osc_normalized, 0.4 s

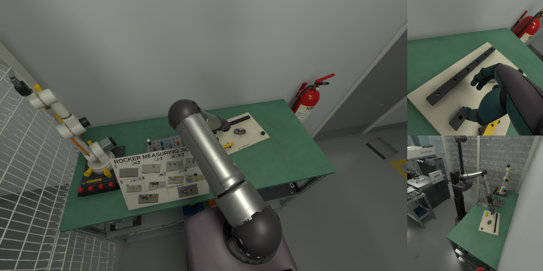R 663 -89 91, 17 13 -98, 55 -84 -1, 45, tips 15 17 124, 24 77 125, 6 77 125, -10 40 66, -22 39 60. Base. Head -11 53. Camera 17 139 928, 59 -12 -80, -20 -98 0

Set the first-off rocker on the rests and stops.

[0.022, -0.287, 0.017, -0.055, 0.115, -0.440, 0.06, 0.000, 0.000, 0.000, 0.000, 0.000, 0.000, 0.000, 0.000, 0.000, 0.000, 0.000, 0.000, 0.000, 0.000, 0.000, 0.000, 0.000, 0.000, 0.000, 0.000]
